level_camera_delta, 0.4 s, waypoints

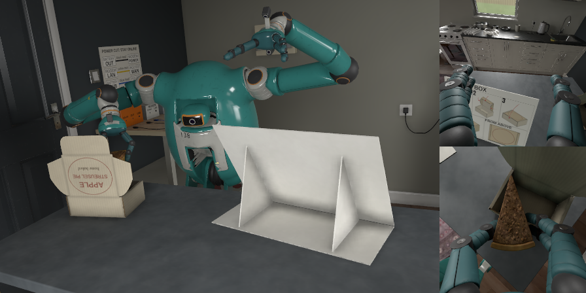R -363 335 1203, 16 84 -52, -96 0 -29, 41, tips 0 -30 145, 12 26 146, -12 31 146. L 87 37 997, -41 31 -86, -91 -2 42, 126, tips 0 75 145, 12 -74 147, -12 -74 147. Base. Camera 471, -2 26 97, 100 9 0

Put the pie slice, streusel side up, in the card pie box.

R501499500500500500485t500506499i500497499m500494499 L501500499500500500500 B483464487
